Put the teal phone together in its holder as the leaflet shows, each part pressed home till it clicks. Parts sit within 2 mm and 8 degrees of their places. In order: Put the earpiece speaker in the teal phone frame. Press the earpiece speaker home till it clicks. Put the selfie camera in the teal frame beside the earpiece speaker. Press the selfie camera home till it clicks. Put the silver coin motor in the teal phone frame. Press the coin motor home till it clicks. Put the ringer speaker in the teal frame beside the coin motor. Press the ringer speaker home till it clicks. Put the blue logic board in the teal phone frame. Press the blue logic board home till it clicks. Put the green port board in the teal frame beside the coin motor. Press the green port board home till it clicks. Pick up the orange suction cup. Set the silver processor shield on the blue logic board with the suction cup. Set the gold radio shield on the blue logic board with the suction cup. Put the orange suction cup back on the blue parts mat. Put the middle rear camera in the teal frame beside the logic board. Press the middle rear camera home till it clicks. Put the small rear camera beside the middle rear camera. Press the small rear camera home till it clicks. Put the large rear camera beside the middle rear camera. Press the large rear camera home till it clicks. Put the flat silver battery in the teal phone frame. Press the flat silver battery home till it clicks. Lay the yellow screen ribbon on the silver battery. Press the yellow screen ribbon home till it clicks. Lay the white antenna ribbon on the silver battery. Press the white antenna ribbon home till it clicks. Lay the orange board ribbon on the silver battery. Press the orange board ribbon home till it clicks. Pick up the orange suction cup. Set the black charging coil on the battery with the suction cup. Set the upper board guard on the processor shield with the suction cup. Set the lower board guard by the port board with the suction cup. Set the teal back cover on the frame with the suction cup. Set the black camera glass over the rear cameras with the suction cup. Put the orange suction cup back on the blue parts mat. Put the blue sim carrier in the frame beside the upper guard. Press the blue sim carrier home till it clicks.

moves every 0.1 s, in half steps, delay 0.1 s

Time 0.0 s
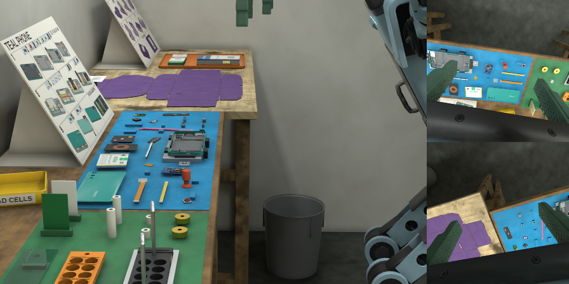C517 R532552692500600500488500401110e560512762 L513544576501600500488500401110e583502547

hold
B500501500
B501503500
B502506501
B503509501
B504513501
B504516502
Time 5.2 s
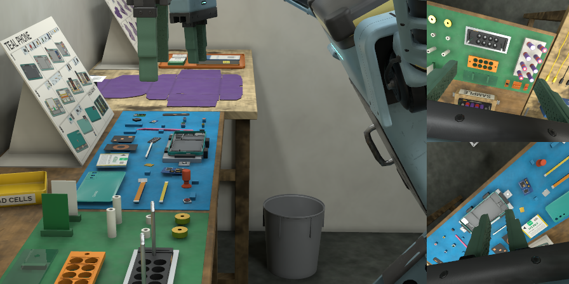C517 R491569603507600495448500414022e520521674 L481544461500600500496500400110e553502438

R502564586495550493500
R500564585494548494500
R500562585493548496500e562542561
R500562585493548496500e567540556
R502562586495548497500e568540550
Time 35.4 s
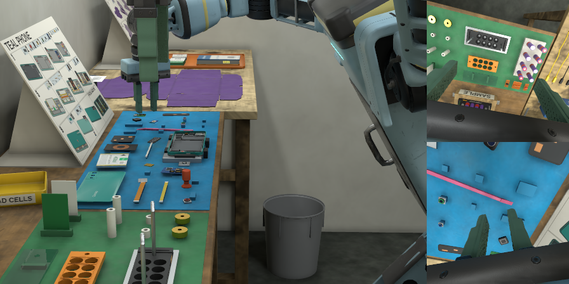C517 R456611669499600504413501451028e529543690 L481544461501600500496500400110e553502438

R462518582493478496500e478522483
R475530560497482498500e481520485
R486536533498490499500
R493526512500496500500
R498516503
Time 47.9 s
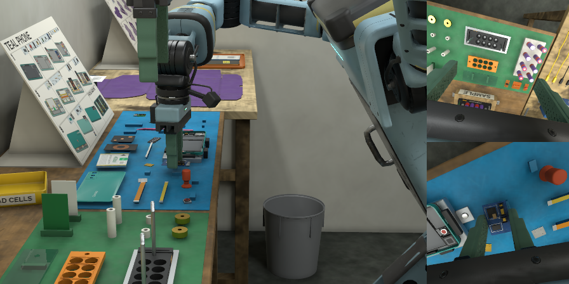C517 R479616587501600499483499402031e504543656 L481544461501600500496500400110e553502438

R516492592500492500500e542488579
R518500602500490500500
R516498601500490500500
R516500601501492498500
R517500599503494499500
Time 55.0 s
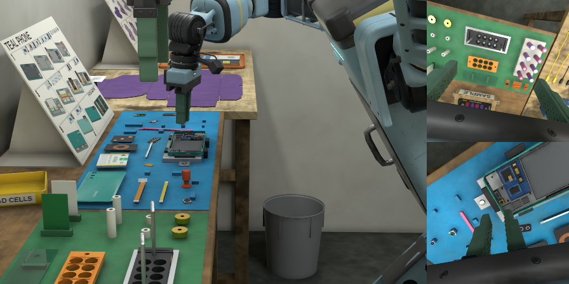C517 R479611647494600502466499406019e538543697 L481544461501600500496500400110e553502438

R450500584507558511500e503498502
R448498583508558509500e495498497
R449500586509558508500e486500492
R447500585509556508500e477496484
R450500584510556506500
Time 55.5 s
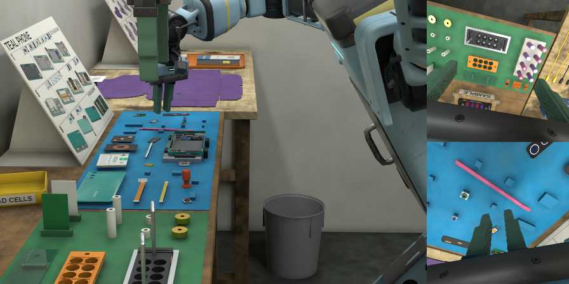C517 R465611670489599513421500438019e538543697 L481544461500600500496500400110e553501438

R448498583511558504500
R449500581511558504500
R452508576512554502500
R459516569511546501500
R472524546508532502500
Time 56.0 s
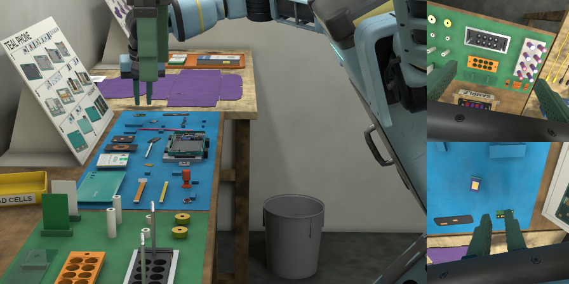C517 R451612693497596527401501487019e527544689 L481544461501600500496500400110e553502438

R484528523504516500500
R492522509503506499500
R497512501
R498506499
hold
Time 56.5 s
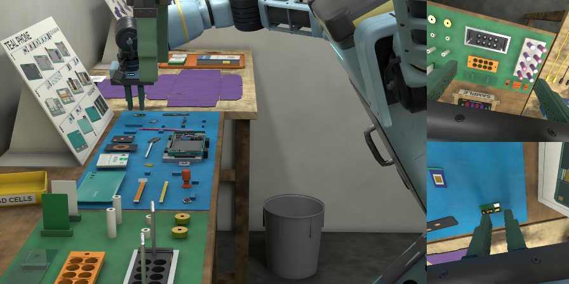C517 R447617700502595531400501504019e520548683 L481544461501600500496500400110e553502438

R500500500
hold
R500500500
R499506497
R498512496499500502500
R498514496
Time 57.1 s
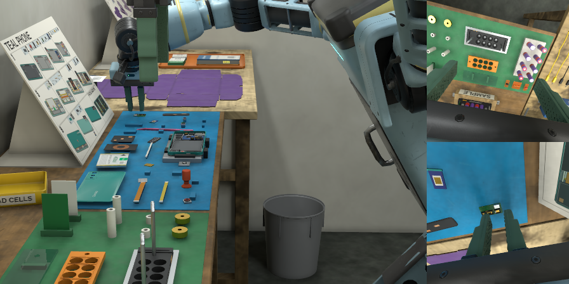C517 R447618700502595531400501504019e520549683 L481544461501600500496500400110e553502438

R498510499
R498506499
R498504499
hold
hold
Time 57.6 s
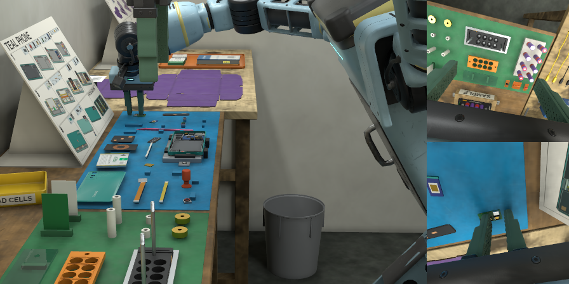C517 R446621699501595530400500504019e520550683 L481544461501600500496500400110e553502438

R500502500500500500497
hold
R500502500500500500497
hold
R500502500500500500497
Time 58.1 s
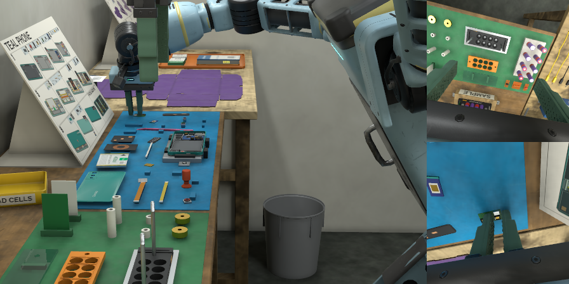C517 R446621699501595530400500504013e520550683 L481544461501600500496500400110e553502438

hold
R500502500500500500497
hold
hold
hold
R501494498
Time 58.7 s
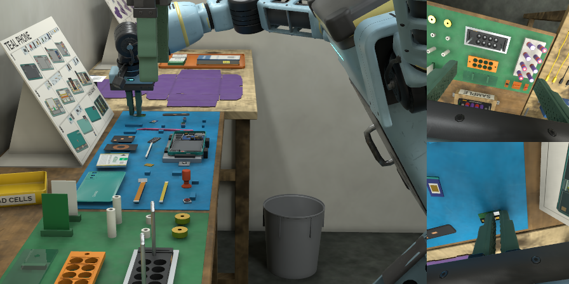C517 R446621699501595530400500504008e520550683 L481544461501600500496500400110e553502438

R501484494
R509470475
R521464452
R532472428
R537488411e514476512
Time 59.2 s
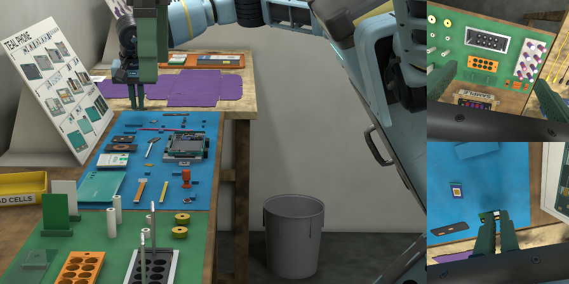C517 R449614691501595530400500504008e522546685 L481544461501600500496500400110e553502438

R540498405
R539500403500500500500
R539500403
R542502402
R542502402
